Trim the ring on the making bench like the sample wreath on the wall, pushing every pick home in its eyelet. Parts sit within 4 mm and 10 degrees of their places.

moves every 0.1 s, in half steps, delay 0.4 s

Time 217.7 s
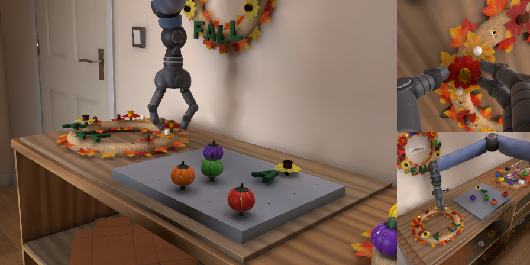C514 R480574573498600496402497478049t500463676i515536678m485535678e498450475

Rt500499500i500501500m500501500
R496498498t500497500i500502500m500503500
Rt500496500i500504499m500504500
Rt500495500i500505500m500505500
Rt500494500i500506500m500506500
Rm500505500
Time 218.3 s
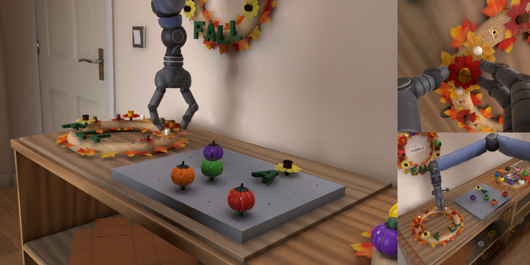C514 R480574573498600496402497479050t500463676i515536678m485535678e498450475

hold
hold
R498494498
R498480498
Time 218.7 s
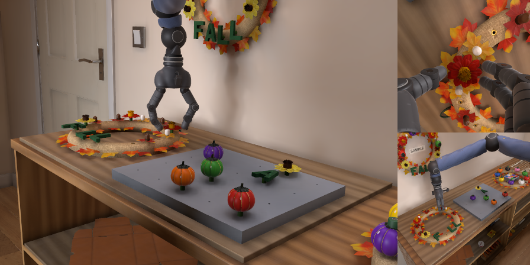C514 R480574573498600496402497479060t500458676i515541678m485540678e498450475

R498466498
R496462498
R500468500e492482504
R519478511
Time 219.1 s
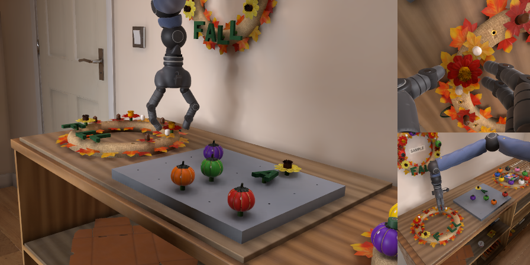C514 R480574573498600496402497479065t500456676i515543678m485543678e498450474

R535488522
R541500524
R539504522
R521508513
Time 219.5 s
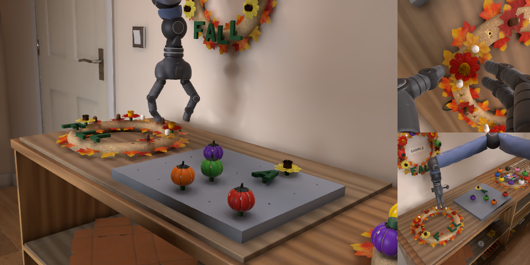C514 R480567573498600496402497478065t500456676i515543678m485543678e499446474

R504514504
R498516498
R498514498
R498518498t500499501i500501501
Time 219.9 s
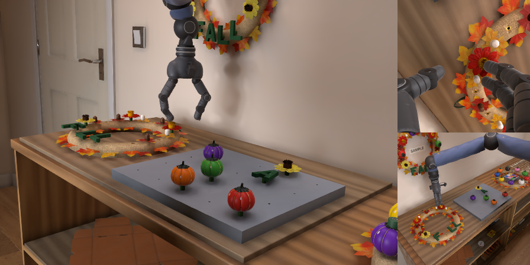C514 R489568579497600495402497479065t500455676i515543678m485543678e495447477

R498522498
hold
Ri500502503
hold
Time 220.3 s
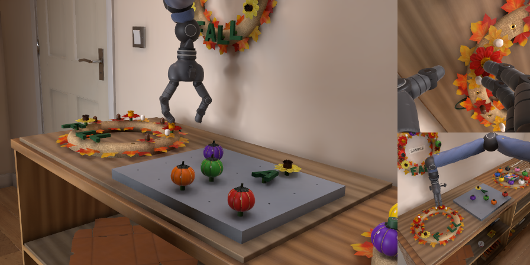C514 R489570579497600496402496478065t500455676i515543677m485543678e494449478

Ri500502504
R498516498t500499500i500504504m500501500
R496506496
R496496496
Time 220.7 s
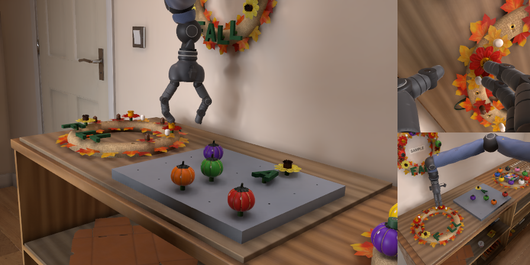C514 R489570579495600495403494478066t500454677i515543676m485543678e493450478

R496484496i500505503m500501500
R498470496
R503458486502492498500i500502500
R515454469502482500500i500498498
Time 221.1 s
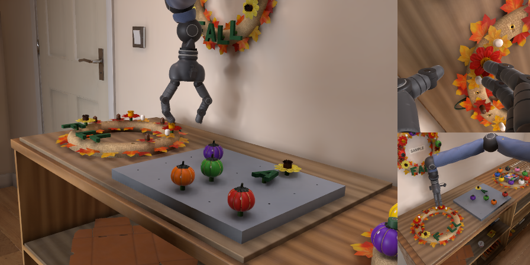C514 R489569579496600495403495478067t500454677i515543678m485544678e493449478

R535458444502468500500
R554464421500458500500e559458435
R565470405500446502500e566456421
R571478396500436502500e566458413
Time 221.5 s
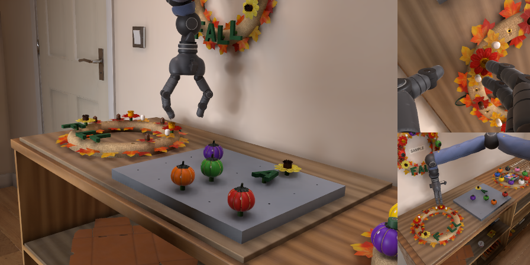C514 R490564577497600496403497474069t500454677i515547680m485544678e496445476

R573484394500428502500
R573488392500424502500
R575492392500420502500
R575496390500420500500e546470410
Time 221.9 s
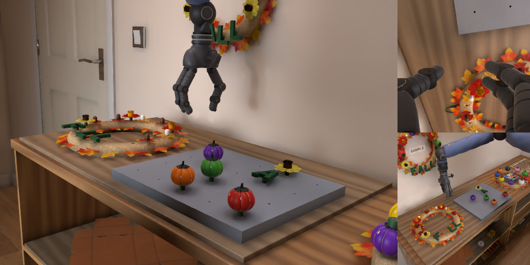C514 R503557560498600497418497443068t500454677i515545679m485544678e509435461

R575500390500420500500e540472412
R573502392500420500500e540484408
R571508394500422500500e543512406
R571512396500426500500e541522406
